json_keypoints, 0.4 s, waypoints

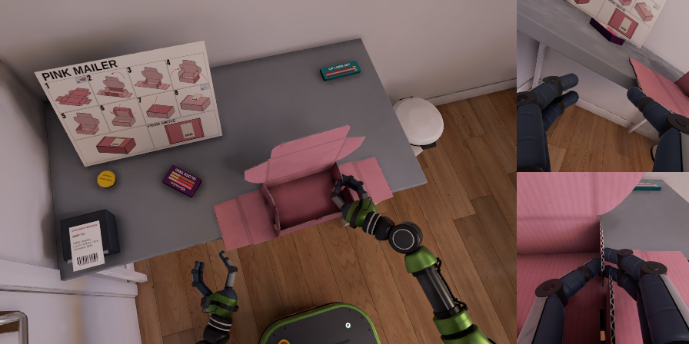R 586 -113 808, 91 -2 -41, 2 -99 10, 0, tips 0 -8 144, 12 7 147, -12 5 146. L 476 307 746, 99 2 -16, 9 -91 40, 58, tips 0 38 146, 12 -37 147, -12 -37 147. Base. Camera 348 259 1770, 32 -14 -94, -28 -96 5
{"right": {"points": [476.6, -110.5, 857.2, 585.6, -103.3, 806.6, 586.1, -123.2, 808.7], "thumb": [0.0, -7.8, 144.4], "index": [11.5, 6.8, 146.8], "middle": [-11.5, 5.4, 146.2]}, "left": {"points": [358.0, 304.6, 765.1, 479.8, 272.0, 761.4, 473.1, 342.9, 730.4], "thumb": [0.0, 38.1, 145.5], "index": [11.5, -36.7, 146.6], "middle": [-11.5, -36.7, 146.5]}, "base": [0.0, 0.0, 0.000]}

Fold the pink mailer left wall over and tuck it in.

{"right": {"points": [476.2, -109.3, 849.5, 585.9, -103.7, 800.1, 586.1, -123.7, 802.5], "thumb": [0.0, 12.7, 133.2], "index": [11.5, -23.1, 126.8], "middle": [-11.5, -6.6, 140.2]}, "left": {"points": [359.7, 303.8, 743.0, 481.7, 272.2, 738.9, 474.2, 343.1, 707.7], "thumb": [0.0, 37.8, 145.5], "index": [11.5, -36.2, 146.5], "middle": [-11.5, -36.2, 146.4]}, "base": [-0.1, 0.0, 0.000]}
